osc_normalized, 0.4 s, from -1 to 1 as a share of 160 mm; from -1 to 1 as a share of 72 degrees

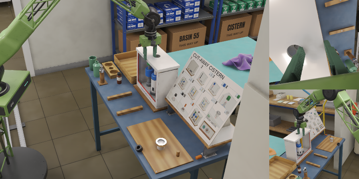R 904 210 1050, 0 0 -100, -88 -47 0, 46. Base. Camera 961 -1389 1908, -7 83 -56, 100 9 0

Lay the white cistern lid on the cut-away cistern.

[-0.002, 0.001, -0.049, 0.003, -0.002, 0.000, 0.30, 0.000, 0.000, 0.000]
